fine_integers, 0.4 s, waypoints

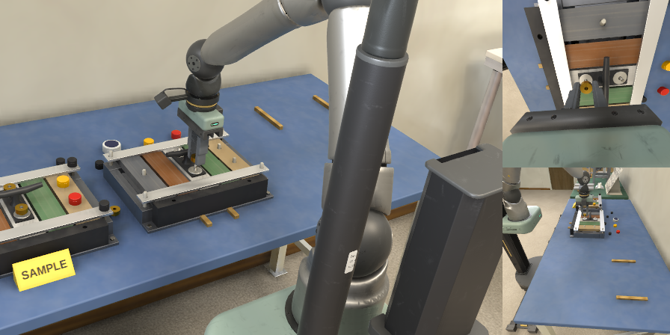R 525 -10 876, 1 1 -100, 100 0 1, 22. Base. Camera -492 622 1592, 68 -52 -52, -55 -83 11
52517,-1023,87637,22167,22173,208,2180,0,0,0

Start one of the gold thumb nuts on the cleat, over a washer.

52521,-1015,86378,22194,22201,79,958,0,-20,0
